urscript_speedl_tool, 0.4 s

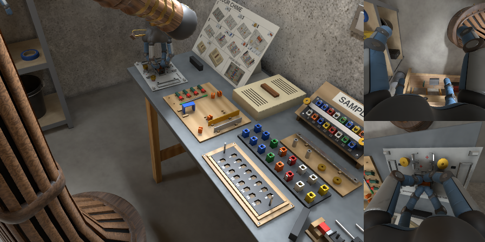R -106 749 1239, 4 97 -26, 36 23 90, 16, tips 0 -19 173, 17 -9 176, -6 17 176, -18 5 173. L -839 511 1305, 0 100 0, 98 0 -21, 195, tips 0 110 179, 110 0 179, 0 -110 179, -110 0 179. Base. Camera 788, 0 66 75, 100 0 0

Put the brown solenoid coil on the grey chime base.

speedl(in_tool([0.000, 0.000, 0.005, 0.00, 0.00, 0.00]), a=5) # right
rq_move(253) # right
set_thumb([0.000, 0.000, 0.000]) # right
set_index([0.003, -0.004, 0.000]) # right
set_middle([-0.003, 0.002, 0.001]) # right
set_ring([0.000, 0.000, 0.000]) # right
speedl(in_tool([0.000, 0.000, 0.000, 0.00, 0.00, 0.00]), a=5) # left
rq_move(0) # left
set_thumb([0.000, 0.000, 0.000]) # left
set_index([0.000, 0.000, 0.000]) # left
set_middle([0.000, 0.000, 0.000]) # left
set_ring([0.000, 0.000, 0.000]) # left
set_base([0.000, 0.000, 0.000])
